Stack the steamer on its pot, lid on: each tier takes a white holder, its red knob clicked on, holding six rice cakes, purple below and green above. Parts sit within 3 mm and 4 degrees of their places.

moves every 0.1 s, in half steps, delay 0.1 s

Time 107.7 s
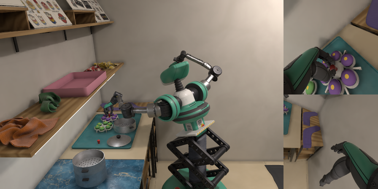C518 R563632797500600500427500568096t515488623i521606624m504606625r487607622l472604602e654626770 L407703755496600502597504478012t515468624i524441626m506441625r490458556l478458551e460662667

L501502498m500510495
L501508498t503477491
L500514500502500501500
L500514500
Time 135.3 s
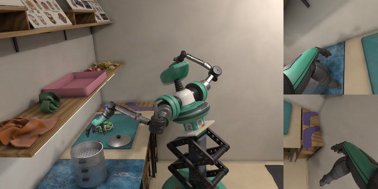C518 R563632797500600500427500568096t515488623i521606624m504606625r487607622l472604602e654626770 L409676606487599495593514533091t515506624i523402625m506398625r490460566l478461560e512650572

L478554601503526491500t500489500i500512500m500512500e444504518
L479558599503526491500t500488500i500512500m500512500
L480558597503526491500t500487500i500512500m500512500
L481560593502524490500t500488500i500512500m500512500
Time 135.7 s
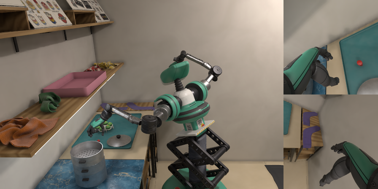C518 R563632797500600500427500568096t515488623i521606624m504606625r487607622l472604602e654626770 L405688628494600499599506515059t515491624i523419625m506414625r490460566l478461560e499650576

L481556587501522492500t500490500i500505500m500512500
L487548565500518494500t500492500i500505500m500505500
L492536540501512496500t500498500i500503500m500505500
L498520516t500497500m500503500
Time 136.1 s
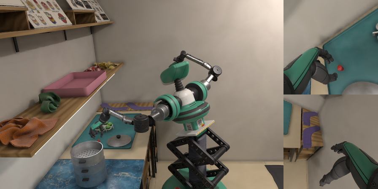C518 R563632797500600500427500568096t515488623i521606624m504606625r487607622l472604602e654626770 L401700644500600499600500500037t515479624i523427625m506426625r490460566l478461560e487651583

L501506504t500496499i500503499m500504499
Lt500499500i500501500m500501500
Lt500497500i500502500m500502500
Lt500501500i500499500m500500501
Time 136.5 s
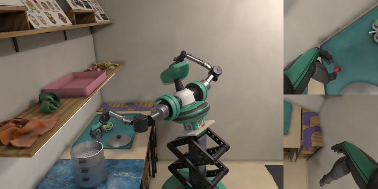C518 R563632797500600500427500568096t515488623i521606624m504606625r487607622l472604602e654626770 L401701645501600500600499499032t515476624i523430625m506429625r490460566l478461560e486651584

L500510500i500499500
L502522501499500502500t500501500
L502528501
L501528498t500499500i500501500m500503499
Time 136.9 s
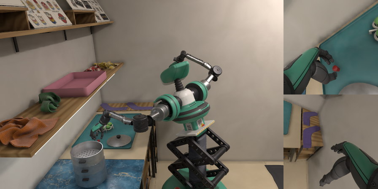C518 R563632797500600500427500568096t515488623i521606624m504606625r487607622l472604602e654626770 L401704645500600500600500499032t515477624i523430625m506430626r490460566l478461560e486651584

L500520500t500495500i500504500m500506499
L500510500
Lt500496500i500504500m500505500
Lt500496500i500504500m500504500
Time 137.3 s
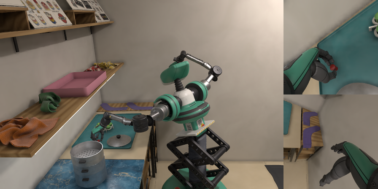C518 R563632797500600500427500568096t515488623i521606624m504606625r487607622l472604602e654626770 L401708645500600500600500499023t515473624i523433625m506435625r490460566l478461560e486651584

Li500504500m500504500
Lt500496500i500504500m500505500
Lt500496500i500504500
L500498500t500501500i500504500m500499500
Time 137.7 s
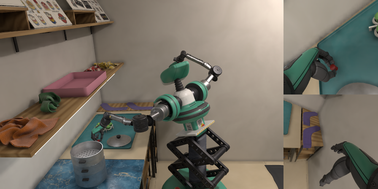C518 R563632797500600500427500568096t515488623i521606624m504606625r487607622l472604602e654626770 L401708645500600500600500499016t515470624i523438625m506440625r490460566l478461560e486651584

L501486504t500497499i500501499m500502499
L502468513t501488496i499504498m500506497r500500498l501500498
L501460543t502482495i499506498m500508497r500500497
L502462577500498500500l501499497
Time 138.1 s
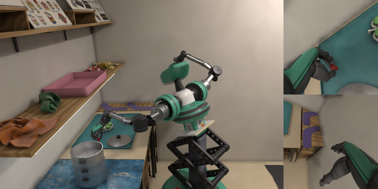C518 R563632797500600500427500568096t515488623i521606624m504606625r487607622l472604602e654626770 L401704647500600500600500499014t515469624i523439625m506440625r490460565l479461559e485651584

L500470600t501485496i499507498r500500497
L501476609500496500500m499508497r500500497l501500498
L501480609r500500497l500500498
L502482611500496500500r500500497l500500498
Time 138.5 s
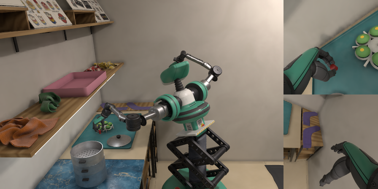C518 R563632797500600500427500568096t515488623i521606624m504606625r487607622l472604602e654626770 L401698669500600500600500501013t515467624i524439625m506440625r490460562l479460556e474653595

L502488611l500500498e445506586
L502496611499496502500r500499497l500499498
L501502609l500499498
L503510603500498500500r500499498l500499498
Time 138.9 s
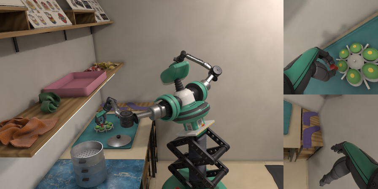C518 R563632797500600500427500568096t515488623i521606624m504606625r487607622l472604602e654626770 L401696693500600499600500504013t515468624i524439625m506440625r490460558l478459553e462655613

L502514577502498501500t501485495i499508498r500499498
L501516549t501486495l500499499
L501512522r500499499
L502504507500500500500i498507497r500498499
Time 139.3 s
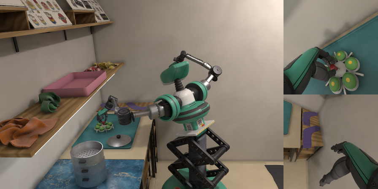C518 R563632797500600500427500568096t515488623i521606624m504606625r487607622l472604602e654626770 L402699708500600500600500505013t515468624i524439625m506440625r490459556l478458551e457657628

hold
hold
L500502500498500506500
L500504500495500509500
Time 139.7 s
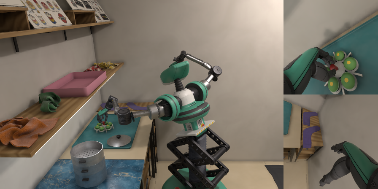C518 R563632797500600500427500568096t515488623i521606624m504606625r487607622l472604602e654626770 L402699708499600500600501505013t515468624i523439625m506441625r490457556l478458551e457658629

L500506500494500506500
L500506500
L500510500
L500512500
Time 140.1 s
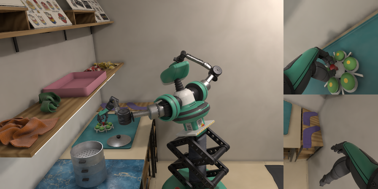C518 R563632797500600500427500568096t515488623i521606624m504606625r487607622l472604602e654626770 L401701708496600496600505505013t515468624i523439625m506441625r490457556l478458551e457658630

hold
hold
hold
L501506498
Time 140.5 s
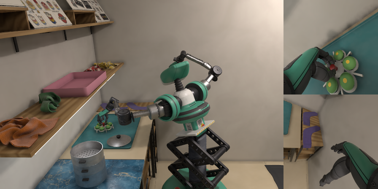C518 R563632797500600500427500568096t515488623i521606624m504606625r487607622l472604602e654626770 L401702708496600496600505505013t515468624i523439625m506441625r490457556l478458551e457659630

L501512498
L500514500e500498500
L500514500e500496500
L502518501t503482494i499508497m500510495
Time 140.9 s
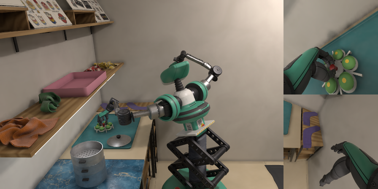C518 R563632797500600500427500568096t515488623i521606624m504606625r487607622l472604602e654626770 L401704708495600496600505505013t515468624i523439625m506441625r490457556l478458551e457659630

L500524500t503480493i499509497m500511495
Lt503478492i499510497m499511495
Lm499511495
hold
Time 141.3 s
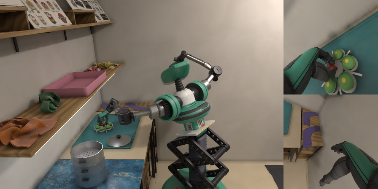C518 R564632797500600500427499568096t515488623i521606624m504606625r487607622l472604602e654626770 L401705708495600497600505505012t515467623i524439625m506441625r490457556l478458551e457658630

hold
L501498498t503480493
L502476490500500500500
L501454458t503481494i498509497m500511495
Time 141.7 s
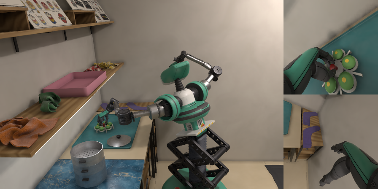C518 R563632797500600500427500568096t515488623i521606624m504606625r487607622l472604602e654626770 L402704708496600496600505505012t515467624i524439625m506441625r490457556l478458551e457658630

L503436420501498503500t501488496i499506498m500507497
L506438396t501487496
L506444389500498500500t501484495i499507498m499508496
L505448387499498497500t502482494i498508497m499509495
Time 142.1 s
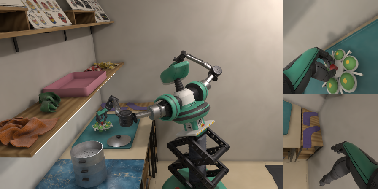C518 R563632797500600500427500568096t515488623i521606624m504606625r487607622l472604602e654626770 L402694694494600497600506506013t516468624i524439625m506441625r490457556l478458551e461655617

L503448386499498497500i498509497m499510495
L505448387t502482494
L505448387500498500500m500509496
L505450387500496500500
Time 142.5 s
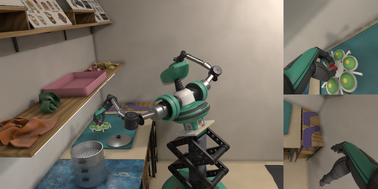C518 R563632797500600500427500568096t515488623i521606624m504606625r487607622l472604602e654626770 L403682666495600497600506507012t516468624i523439625m506441624r490457556l478458551e471652599

L505450387e555502443
L504450389
L504450389498498499500
L505450387
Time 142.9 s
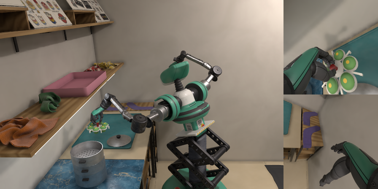C518 R563632797500600500427500568096t515488623i521606624m504606625r487607622l472604602e654626770 L405672642495600497599505509013t516468624i523439625m506441625r490457556l478458551e484652586

L505450387
L505450387500498500500
L504452389500496500500
L504452389e524508487
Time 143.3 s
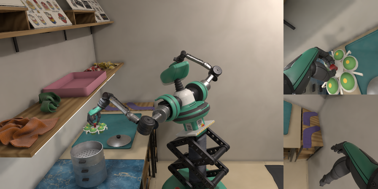C518 R563632797500600500427500568096t515488623i521606624m504606625r487607622l472604602e654626770 L406662618495600497599505510013t516468624i523439625m506441625r490457556l478458551e494653579

L504450389498498499500e518508492
L505454387498498499500e513502494
L506462385e510502495
L506474383500498500500
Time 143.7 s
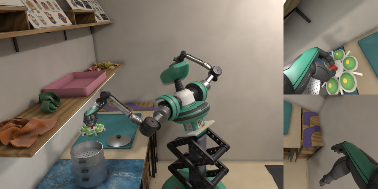C518 R563632797500600500427500568096t515488623i521606624m504606625r487607622l472604602e654626770 L407652594496600496599505511013t516468624i523439625m506441625r490457556l478458551e498654577

L508488379500496500500
L506496379
L505498381497498501500
L505498382497498501500
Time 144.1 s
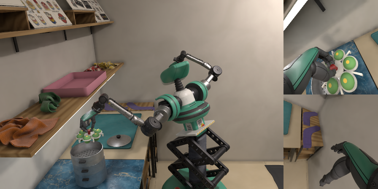C518 R563632797500600500427500568096t515488623i521606624m504606625r487607622l472604602e654626770 L408650571496600497599504513013t516468624i523439625m506441625r490457556l478458551e501654576

L504498389
L504504418498498499500t501482494
L503508452
L499506478
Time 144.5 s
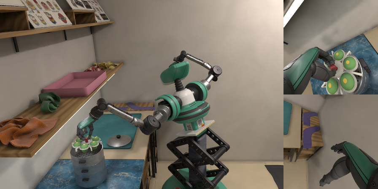C518 R563632797500600500427500568096t515488623i521606624m504606625r487607622l472604602e654626770 L410651547496600497599504514013t515468624i523439625m506441625r490457556l478458551e499651576

hold
hold
hold
hold
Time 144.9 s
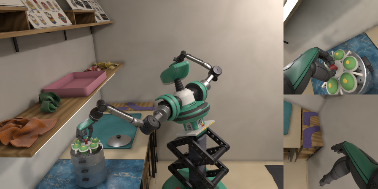C518 R563632797500600500427500568096t515488623i521606624m504606625r487607622l472604602e654626770 L410652546496600496599504514013t515468624i523439625m506441625r490457556l478458551e499651577

hold
L499502502502500501500
L497506501504500499500
L496508501505502498500
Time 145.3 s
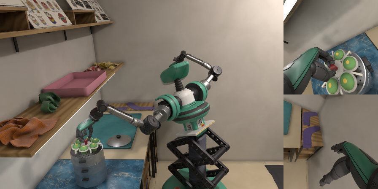C518 R563632797500600500427500568096t515488623i521606624m504606625r487607622l472604602e654626770 L409653546496600497599504514013t515468624i523439625m506441625r490457556l478458551e499651577

L495508502505502498500
L499508504
L501510503
L502516501
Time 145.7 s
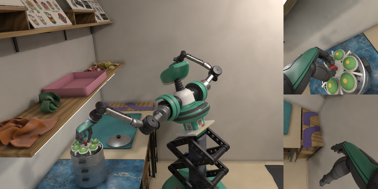C518 R563632797500600500427500568096t515488623i521606624m504606625r487607622l472604602e654626770 L408655546497600500599503514013t515468624i523439625m506441625r490457556l478458551e498652577

L501526498
L501534498
L500540500e513520494
L502538501e515522495
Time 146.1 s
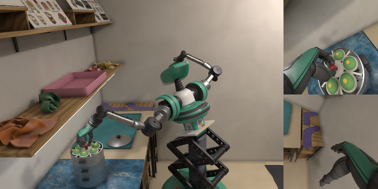C518 R563632797500600500427500568096t515488623i521606624m504606625r487607622l472604602e654626770 L408662546497600500599503514013t515468624i523439625m506441625r490457556l478458551e501654576

L501534503e510518495
L502524501
L502516501
L500508500
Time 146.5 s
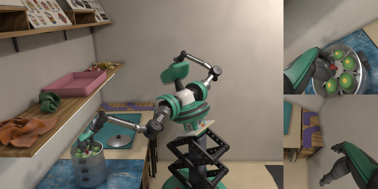C518 R563632797500600500427500568096t515488623i521606624m504606625r487607622l472604602e654626770 L409669546497600500599503514013t515468624i523439625m506441625r490457556l478458551e503658575

L500504500
hold
hold
L501496498
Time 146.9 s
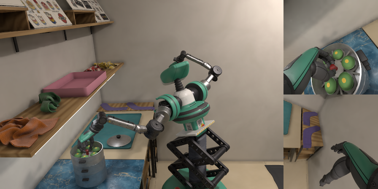C518 R563632797500600500427500568096t515488623i521606624m504606625r487607622l472604602e654626770 L409670546497600500599503514013t515468624i523439625m506441625r490457556l478458551e504659575

L501494496
L501496498
L500502500t500487496i499506498m500507497
L500504500t500495499i500502499m500502499
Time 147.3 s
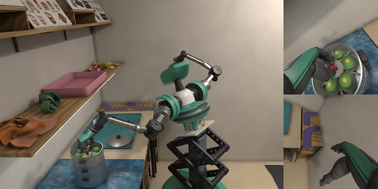C518 R563632797500600500427500568096t515488623i521606624m504606625r487607622l472604602e654626770 L409669546497600500599503514013t515468624i523439625m506441625r490457556l478458551e504658575

L501504498t500501500i500499500m500499500
Lt500501500i500499500m500499500
Lt500502500i500498500m500498500
L500502500t500502500i500498500m500498500
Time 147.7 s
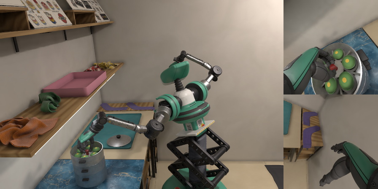C518 R563632797500600500427500568096t515488623i521606624m504606625r487607622l472604602e654626770 L409670546497600500599503514016t515470624i524438625m506439625r490457556l478458551e504658575

L500498500t500506500i500494500m500492500r500501501l500501501
L501478503500502500500i500494500m500492500r500501502l500500503
L502460511500504500500r500502506l500501504
L503458544500512500500t500502500r500501504l501503504
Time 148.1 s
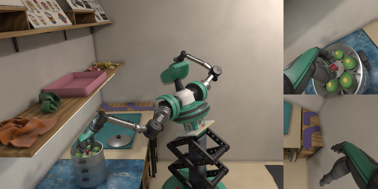C518 R563632797500600500427500568096t515488623i521606624m504606625r487607622l472604602e654626770 L409667546497600500599503513028t515475624i524432625m506431625r490458557l478458553e503658575

L508464577501524498500l501502505
L512478600501530498500r500502503
L516494612501534498500t500503500i500497500m500498500r500502503
L522512615501534498500r500501503l500500502
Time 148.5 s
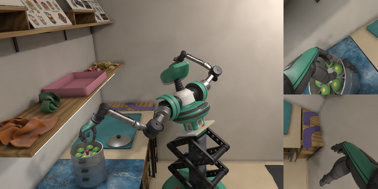C518 R563632797500600500427500568096t515488623i521606624m504606625r487607622l472604602e654626770 L410661563498600500600502495031t515476624i524431625m506430625r491460562l479461558e504657575

L525526613501532498500t500503500i500497500m500497500e518528496
L529536608503532499500t500503500i500497500m500496500r500500502
L529544606503530499500t500503500r500499501
L532548605503530499500t500503500i500497500m500497500r500499501
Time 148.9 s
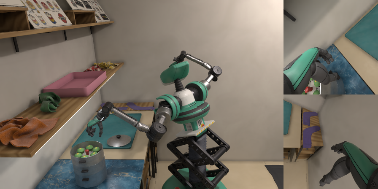C518 R563632797500600500427500568096t515488623i521606624m504606625r487607622l472604602e654626770 L416667587498600500596501472038t515480624i524426625m506426625r490461565l478461560e509663574

L536550605501530498500
L539548604501528498500e520522499
L540548602503528499500e513522500
L540548602503528499500e513516498
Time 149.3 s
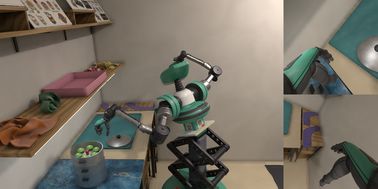C518 R563632797500600500427500568096t515488623i521606624m504606625r487607622l472604602e654626770 L423677609499600499588501453043t515482624i524424625m506424625r491460566l478461560e514667573

L542548601501526498500e510508497
L544548601501526498500e504506499
L547546600503526499500e500506500
L546544596503524499500e496504501
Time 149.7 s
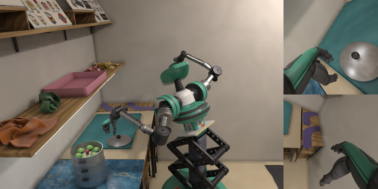C518 R563632797500600500427500568096t515488623i521606624m504606625r487607622l472604602e654626770 L432687631500600499577500436043t515482624i524424625m506424625r491460566l478461560e516669573

L542540588503522499500e489500500
L532534565501516498500e489498500
L520528539500510500500e494500500
L509516516
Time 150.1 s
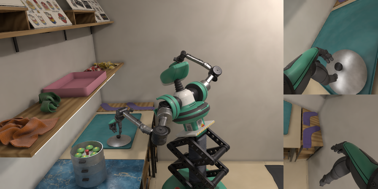C518 R563632797500600500427500568096t515488623i521606624m504606625r487607622l472604602e654626770 L439696647501600499568499427043t515482624i524424625m506424625r491460566l478461560e514669573

hold
hold
L497512501502500501500
L495526502
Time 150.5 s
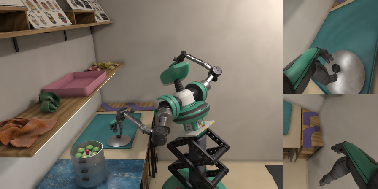C518 R563632797500600500427500568096t515488623i521606624m504606625r487607622l472604602e654626770 L440697648500600500567500426043t515482624i524424625m506424625r491460566l478461560e514669573

L497532501
L500528500t500497500i500502500m500502500
L500518500t500495500i500504500m500505500
L500508500t500495500
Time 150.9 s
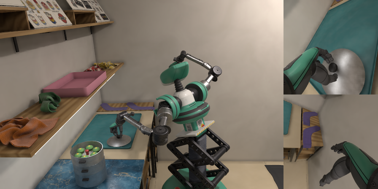C518 R563632797500600500427500568096t515488623i521606624m504606625r487607622l472604602e654626770 L440703648500600500567500426041t515481624i524425625m506425625r491460566l478461560e515669573

Lt500496500i500504500m500505500
Lt500497500i500504500m500505500
Lt500497500i500504500m500505500
Lt500497500i500504500m500505500
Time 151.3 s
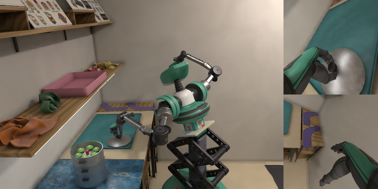C518 R563632797500600500427500568096t515488623i521606624m504606625r487607622l472604602e654626770 L440704648500600500567500426030t515476624i524430625m506432625r491460566l478461560e515669573

Lt500499500i500504500m500499500
Lt500501500i500504500m500499500
Lt500496499i500501500m500503499
L501496498t501488497i499503499m500507498r500500498l501500498
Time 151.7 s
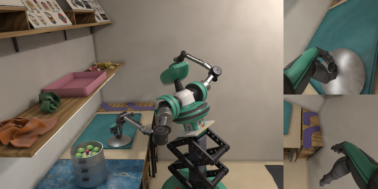C518 R563632797500600500427500568096t515488623i521606624m504606625r487607622l472604602e654626770 L440704648500600500567500426029t515476624i524433625m506432625r491460566l478461560e515669573

L498480493i499504499r500500497e497504501
L495458485500496500500t501487497i499505498m500507498l501500497e497506501
L482440462500488500500t501486497i499507498m499508497r500500497e500506500
L472430437500482500500r500500497l501500497
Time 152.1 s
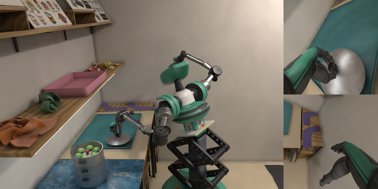C518 R563632797500600500427500568096t515488623i521606624m504606625r487607622l472604602e654626770 L439698646500600500568500427026t515474624i524433625m507433625r491460563l479461557e515669573

L466426419500480500500t501485496
L465424415500478500500t501483495i499508498m500509497r499500497l500500498
L466424413501476498500t501482495l500500498e485492501
L466424413498476499500t501481495i499509498m500510497r500499497l500500498e478494503
